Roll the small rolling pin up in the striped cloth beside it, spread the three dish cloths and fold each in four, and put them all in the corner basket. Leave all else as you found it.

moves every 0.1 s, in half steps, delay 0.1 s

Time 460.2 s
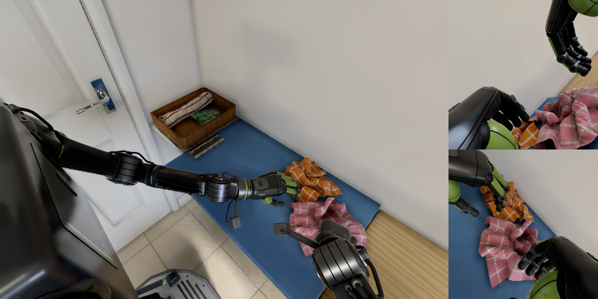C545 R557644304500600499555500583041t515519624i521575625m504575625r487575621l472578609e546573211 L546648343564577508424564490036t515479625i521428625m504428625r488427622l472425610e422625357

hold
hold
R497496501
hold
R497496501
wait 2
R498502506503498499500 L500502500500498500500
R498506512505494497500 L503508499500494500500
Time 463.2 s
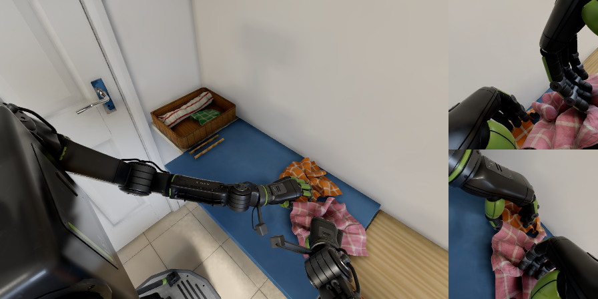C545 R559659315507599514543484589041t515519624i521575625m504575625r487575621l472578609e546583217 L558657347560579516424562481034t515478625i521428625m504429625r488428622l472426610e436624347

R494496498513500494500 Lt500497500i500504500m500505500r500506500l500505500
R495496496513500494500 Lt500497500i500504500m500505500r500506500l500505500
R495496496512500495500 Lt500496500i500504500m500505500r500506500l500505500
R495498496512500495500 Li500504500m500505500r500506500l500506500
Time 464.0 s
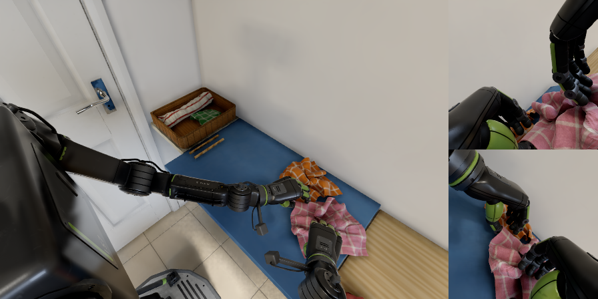C545 R558658314515594532540465584041t515519624i521575625m504575625r487575621l472578609e539591209 L558657347560579516424562481011t515467624i521439625m504443625r488445622l472440610e436624347

R496504499508500496500 Lt500496500i500504500m500505500r500506500l500506500
R496508499 Lt499496500i500505500m500505500l500506499
R496510499 Lt499495500i500505500m500505500r500504500l500506499
R498506499 Lt500495500i500505500m500505500
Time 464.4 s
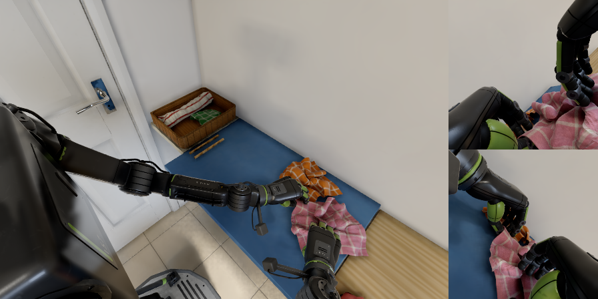C545 R558659314517592536539460583041t515519624i521575625m504575625r487575621l472578609e537594207 L558657347560579516424562481002t515463624i521444625m504448625r488451622l472447610e436624347

Rt500498501 Lt500495500i500505500m500504500
R497502501 Lt500494499i500506499
Lt500492499i500506498
Rt500496501 Lt500494499i500504499
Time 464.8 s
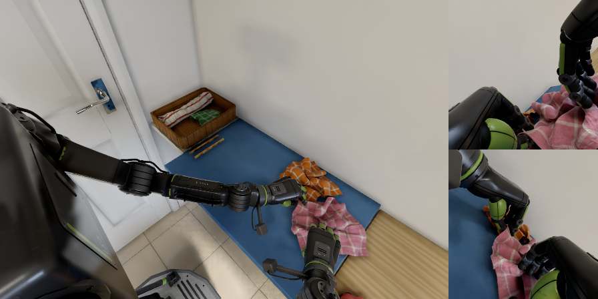C545 R558660314517592536539460583039t515521624i521575625m504575625r487575621l472578609e536594208 L558657347560579516424562481000t515461625i521448626m504451627r488453622l472451609e436624347

Lt501487496i499507498m501505498
Rt500495500 L495494503t502479492i498512496m501507496
L492488506499500502500t503474489i498515494m501509495
Rt500494500 L488480511499500504500i498514494
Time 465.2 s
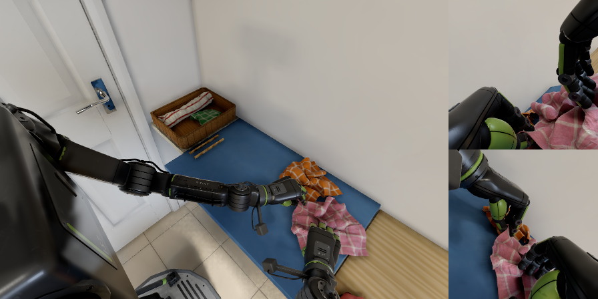C545 R558660314517592536539460583040t515520624i521575625m504575625r487575621l472578609e537594208 L558657347560579516424562481000t515460626i521449626m504451627r488453622l472451609e436624348

L485474514498500506500
L477476518
Rt500494501 L473482519499498504500i499514494
L469488519
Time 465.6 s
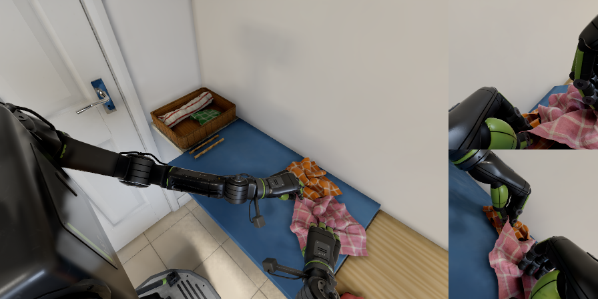C545 R558660314517592536539460583041t515519624i521575625m504575625r487575621l472578609e537594208 L554652350557581515422559480000t514459625i520448626m504452626r488453622l472451609e432622355

Rt500494501 L469490519499496502500
L468492521499496502500
Rt500493501 L470490522499496502500
L471490520499498502500
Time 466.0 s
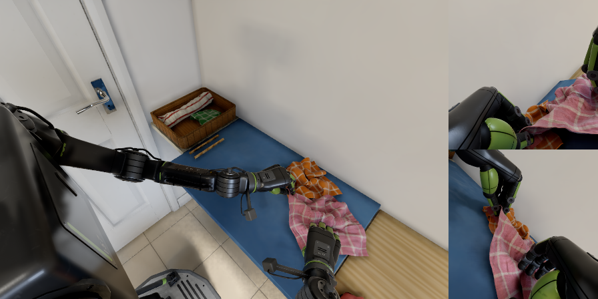C545 R558660314517592536539460583041t515519624i521575625m504575625r487575621l472578609e537594208 L549651354555582516421558478000t515459625i522449626m504452626r488453622l472451609e428623358

L473490519499498502500
L476492515499498502500
L481492513499498502500e489494515
Rt500492500 L486494510e492494512
